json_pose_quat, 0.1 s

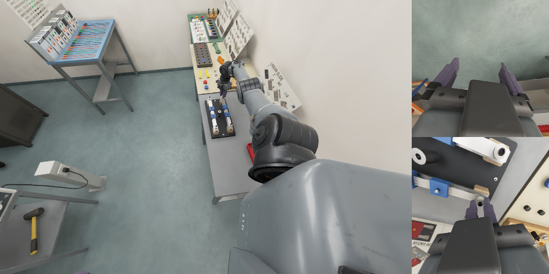R 221 -850 947, 0 0 -100, 77 -64 0, 18. L 579 275 968, 0 0 -100, 0 -100 0, 94. Base. Head -77 60. Camera 175 -65 1673, 11 -49 -87, -98 -22 0
{"right": {"position": [0.221, -0.850, 0.947], "rotation": [0.001, 0.904, 0.427, -0.002], "gripper": 0.018}, "left": {"position": [0.579, 0.275, 0.968], "rotation": [0.000, 1.000, 0.000, 0.000], "gripper": 0.094}, "base": [0.000, 0.000, 0.000], "head": [-1.350, 1.050]}

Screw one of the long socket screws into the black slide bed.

{"right": {"position": [0.221, -0.850, 0.946], "rotation": [0.001, 0.962, 0.274, 0.000], "gripper": 0.000}, "left": {"position": [0.579, 0.275, 0.969]}, "head": [-1.349, 1.051]}
